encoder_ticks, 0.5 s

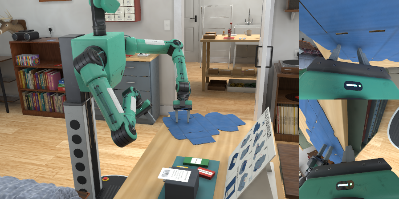R joints 33 23 -91 132 -5 -105 -5, 343 -20 861, 61 7 -79, -79 -9 -61, 0. L joints 83 33 -120 105 86 -24 -18, 510 28 849, 5 -59 -80, 100 7 1, 55. Torso joints 699. Base. Camera 686 -1646 1563, -20 92 -32, 98 20 -4
2427,2315,1007,3555,1989,851,1987,0,2995,2428,686,3243,3023,1776,1845,55,699,0,0,2048

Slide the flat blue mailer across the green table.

2427,2312,1007,3554,1989,848,1987,0,2992,2423,681,3241,3029,1768,1834,56,699,0,0,2048
